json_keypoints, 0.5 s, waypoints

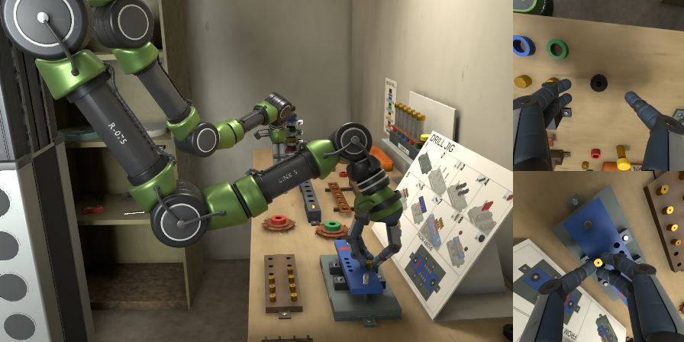R 606 -145 85, -10 3 -100, -86 50 10, 2, tips 0 -12 145, 12 11 147, -12 3 145. L 485 655 58, 1 0 -100, 4 100 0, 77, tips 0 48 145, 12 -47 147, -12 -47 146. Base. Camera 372 -987 531, 2 96 -29, 100 -3 -4
{"right": {"points": [617.7, -148.6, 204.6, 615.7, -150.7, 84.1, 596.9, -139.9, 86.2], "thumb": [0.0, -11.8, 144.7], "index": [11.5, 11.0, 146.5], "middle": [-11.5, 3.1, 144.6]}, "left": {"points": [483.8, 655.6, 177.7, 486.4, 703.8, 57.6, 482.9, 606.9, 57.7], "thumb": [0.0, 47.5, 145.1], "index": [11.5, -46.6, 146.7], "middle": [-11.5, -46.6, 146.5]}, "base": [0.0, 0.0, 0.000]}

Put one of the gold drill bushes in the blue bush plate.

{"right": {"points": [617.6, -148.6, 200.6, 614.8, -150.4, 80.2, 597.6, -140.4, 82.1], "thumb": [0.0, -7.9, 142.8], "index": [11.5, 4.3, 143.8], "middle": [-11.5, 3.0, 144.6]}, "left": {"points": [484.1, 655.5, 177.7, 486.7, 704.2, 57.6, 483.2, 606.5, 57.7], "thumb": [0.0, 47.8, 145.1], "index": [11.5, -47.0, 146.7], "middle": [-11.5, -46.9, 146.5]}, "base": [0.1, -0.1, 0.000]}
